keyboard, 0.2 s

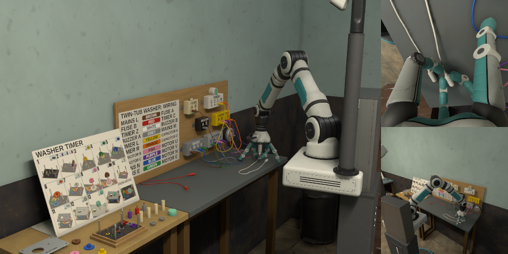R 361 709 2356, -2 100 -7, 18 7 98, 18, tips 0 -15 131, 99 -32 141, 13 13 133, -12 12 132, -95 -31 142. Base. Camera 721, 0 22 97, 100 0 0

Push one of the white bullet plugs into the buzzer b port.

> r18 thumb 0 -1 1 index 2 -1 -1 ring 1 0 0 little -6 -2 -5
